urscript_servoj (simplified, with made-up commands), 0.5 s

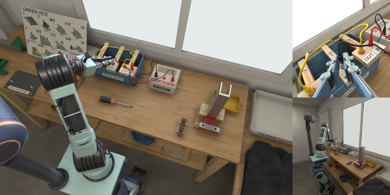R joints -31 23 13 122 -88 61 139, 538 148 177, 76 -44 -48, -50 -87 0, 12. Torso joints 379. Base. Camera -104 -283 1091, 46 16 -87, 31 -95 -1
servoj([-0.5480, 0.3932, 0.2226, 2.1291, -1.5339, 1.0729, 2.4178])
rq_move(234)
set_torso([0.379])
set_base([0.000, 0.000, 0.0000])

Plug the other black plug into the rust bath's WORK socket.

servoj([-0.5509, 0.4219, 0.2174, 2.1326, -1.5567, 1.0726, 2.4538])
rq_move(255)
